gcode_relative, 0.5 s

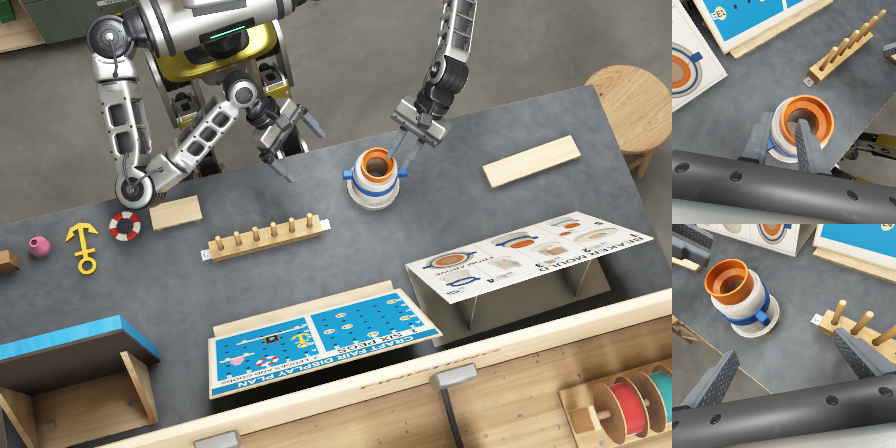R 370 63 148, 57 42 -71, 59 -81 0, 110. L 457 242 163, 34 -59 -73, -87 -50 0, 28. Base. Camera 971 -182 1662, -27 15 -95, 39 92 4

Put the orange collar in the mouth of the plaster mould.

T2 G91 G1 X-29.1 Y50.8 Z53.2 A0.0 B-0.2 C0.0 S27.8
